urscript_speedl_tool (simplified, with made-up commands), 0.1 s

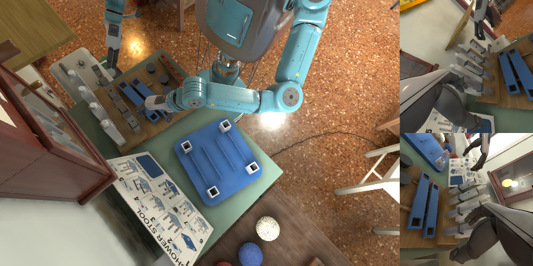R -295 786 579, -34 93 -14, 6 -13 -99, 73, tips 15 3 124, 21 91 126, 4 91 125. L -102 742 305, -13 97 -19, 98 10 -20, 73, tips 15 -3 124, 21 -91 125, 4 -91 125. Base. Camera 1732, 7 95 32, 100 -7 0

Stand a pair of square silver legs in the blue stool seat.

right: speedl(in_tool([0.024, 0.067, 0.034, -0.14, -0.19, -0.35]), a=5)
right: rq_move(96)
right: set_thumb([-0.009, -0.120, 0.000])
right: set_index([0.000, 0.057, 0.000])
right: set_middle([0.000, 0.017, 0.010])
left: speedl(in_tool([0.030, -0.018, 0.051, 0.12, -0.15, 0.54]), a=5)
left: rq_move(78)
left: set_thumb([0.001, 0.042, 0.000])
left: set_index([0.000, -0.016, 0.000])
left: set_middle([0.000, 0.000, 0.000])
set_base([0.000, 0.000, 0.00])
